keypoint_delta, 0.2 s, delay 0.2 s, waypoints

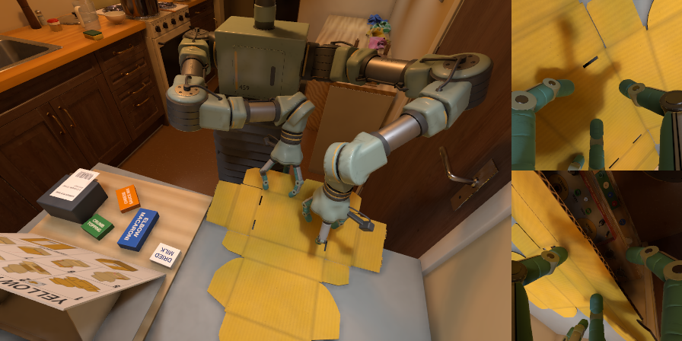R 92 569 486, -11 94 -31, 97 17 16, 75, tips 0 -46 146, 40 23 146, -40 23 147. L 187 557 334, 0 100 0, -30 0 -95, 59, tips 0 38 146, 32 -19 146, -33 -19 147. Base. Camera 649, 2 72 70, 100 -3 0

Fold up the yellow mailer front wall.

R504557514496498497504499499t500500500i500500500m500500500 L503559511501501501499500502t500500500i500501500m500500500 B500500500
